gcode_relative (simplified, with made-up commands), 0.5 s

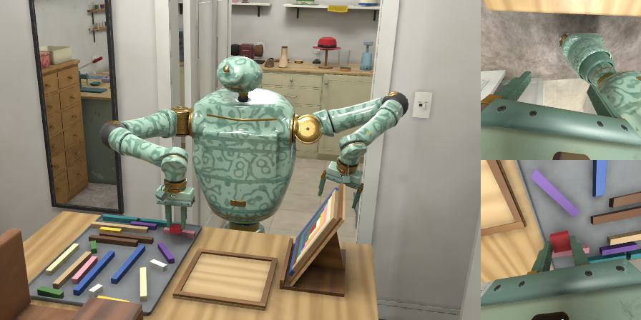R 496 -137 75, -1 0 -100, 0 -100 0, 34. L 258 361 111, -22 -15 -96, -21 -96 19, 110. Base. Camera 1897 306 806, -93 -16 -33, -18 98 2

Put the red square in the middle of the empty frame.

T1 G91 G1 X0.0 Y0.0 Z0.0 A0.0 B0.0 C0.0 S26.7
M100 (base) 43.7 -14.8 13.1
